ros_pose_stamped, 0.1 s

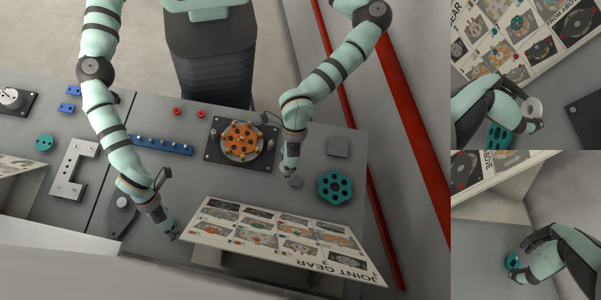R 706 -196 31, 0 0 -100, 94 34 0, 37, tips 12 14 104, 20 64 106, 5 64 105. L 598 154 74, 1 1 -100, -100 8 -1, 22, tips 13 -14 104, 13 -62 105, 5 -36 55. Base. Camera 851 -31 924, -36 2 -93, 13 99 -3
right_pose: {position: {x: 0.7056, y: -0.1958, z: 0.0307}, orientation: {x: -0.574, y: -0.819, z: 0.001, w: 0.002}}
right_gripper: {position: 0.0370}
right_thumb: {thumb_x: 0.0122, thumb_y: 0.0144, thumb_z: 0.1043}
right_index: {index_x: 0.0198, index_y: 0.0642, index_z: 0.1057}
right_middle: {middle_x: 0.0054, middle_y: 0.0639, middle_z: 0.1053}
left_pose: {position: {x: 0.5980, y: 0.1537, z: 0.0736}, orientation: {x: -0.677, y: 0.736, z: -0.002, w: 0.006}}
left_gripper: {position: 0.0223}
left_thumb: {thumb_x: 0.0127, thumb_y: -0.0145, thumb_z: 0.1044}
left_index: {index_x: 0.0131, index_y: -0.0624, index_z: 0.1051}
left_middle: {middle_x: 0.0050, middle_y: -0.0364, middle_z: 0.0550}
base: {forward: 0.0000, left: 0.0000, turn_left: 0.000}

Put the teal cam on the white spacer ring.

right_pose: {position: {x: 0.7057, y: -0.1960, z: 0.0306}, orientation: {x: -0.574, y: -0.819, z: 0.001, w: 0.002}}
right_gripper: {position: 0.0369}
right_thumb: {thumb_x: 0.0122, thumb_y: 0.0146, thumb_z: 0.1043}
right_index: {index_x: 0.0199, index_y: 0.0639, index_z: 0.1057}
right_middle: {middle_x: 0.0054, middle_y: 0.0637, middle_z: 0.1054}
left_pose: {position: {x: 0.5633, y: 0.1222, z: 0.0880}, orientation: {x: -0.621, y: 0.784, z: -0.001, w: 0.002}}
left_gripper: {position: 0.0076}
left_thumb: {thumb_x: 0.0138, thumb_y: -0.0315, thumb_z: 0.1013}
left_index: {index_x: 0.0148, index_y: -0.0461, index_z: 0.1012}
left_middle: {middle_x: 0.0050, middle_y: -0.0374, middle_z: 0.0530}
